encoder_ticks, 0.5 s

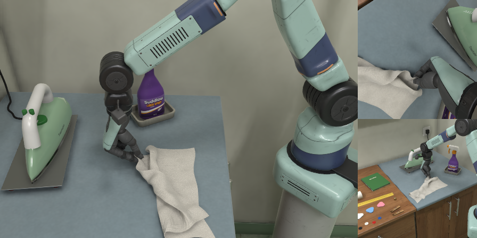R joints -55 34 0 90 -1 55 0, 295 417 29, -32 -48 -81, 46 67 -58, 0, tips 12 42 125, 18 53 126, 2 49 124, -9 41 58, -21 40 52. Camera -288 812 635, 60 -56 -57, -68 -73 0
1425,2434,2053,3071,2039,2671,2046,0,12,42,125,18,53,126,2,49,124,-9,41,58,-21,40,52

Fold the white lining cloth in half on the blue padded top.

1461,2256,2060,3231,2054,2518,2010,0,18,70,113,19,36,119,5,39,119,-10,41,57,-21,42,50
